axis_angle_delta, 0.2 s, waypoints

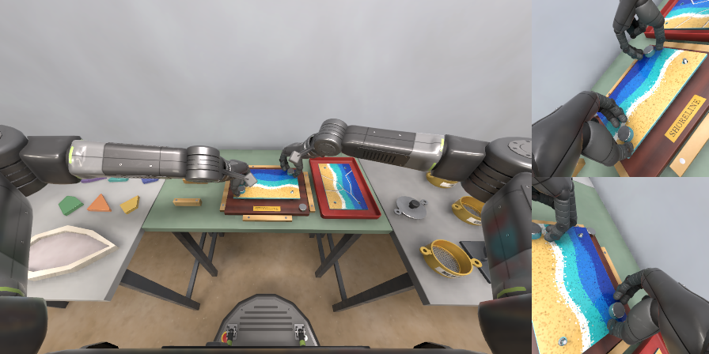R 530 -89 67, -1 0 -100, 81 59 -1, 31, tips 15 24 124, 24 70 125, 7 70 125, -10 40 64, -22 39 59. L 451 81 68, 0 0 -100, -93 37 0, 31, tips 15 -24 125, 24 -70 125, 6 -70 125, -10 -41 65, -22 -39 59. Base. Head 0 46. Camera 90 0 528, 66 0 -75, 0 -100 0

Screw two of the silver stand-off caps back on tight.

right position: 0.1 0.0 0.0; rotation: 0.03 -0.02 1.00 19.8; gripper: 3.1; thumb: 0.0 0.0 0.0; index: 0.0 0.0 0.0; middle: 0.0 0.0 0.0; ring: 0.0 0.0 0.1; little: 0.0 0.0 0.1
left position: 0.0 0.0 0.0; rotation: 0.00 0.01 1.00 19.8; gripper: 3.1; thumb: 0.0 0.0 0.0; index: 0.0 0.0 0.0; middle: 0.0 0.0 0.0; ring: 0.0 0.0 0.1; little: 0.0 0.0 0.0
base: 0.0 0.0 0.0
